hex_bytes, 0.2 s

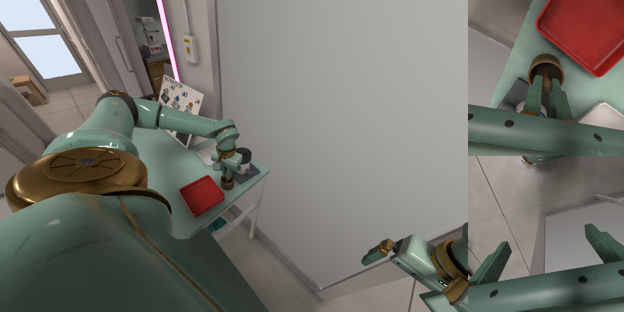R 336 413 59, 0 100 0, -66 0 75, 110. L -28 509 431, 0 100 0, -86 0 51, 13. Base. Head 49 43. Camera 579, 0 68 73, 100 0 0

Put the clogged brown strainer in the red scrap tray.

8008008008008008000008057FA7A7800800800FFF800800800800800
